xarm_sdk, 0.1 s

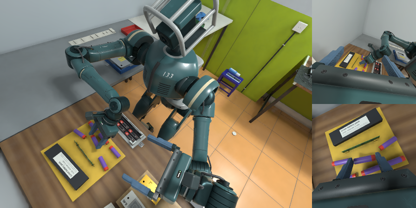R 479 19 61, 57 -9 -82, -16 -99 0, 64. L 453 252 305, 28 -95 -16, -96 -29 2, 110. Base. Camera 567 331 715, -52 -34 -78, -70 70 16
right.set_servo_cartesian([479.3, 19.0, 61.4, -179.9, -35.0, -9.2])
right.set_gripper_position(493)
left.set_servo_cartesian([453.0, 252.1, 305.4, 174.1, -80.7, -67.5])
left.set_gripper_position(850)
base.move(0.0, 0.0, 0.0)

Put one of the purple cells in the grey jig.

right.set_servo_cartesian([425.1, 15.6, 61.7, -180.3, -33.0, -4.9])
right.set_gripper_position(410)
left.set_servo_cartesian([453.3, 252.0, 305.1, 174.1, -80.6, -67.4])
base.move(-0.2, 0.3, 0.0)
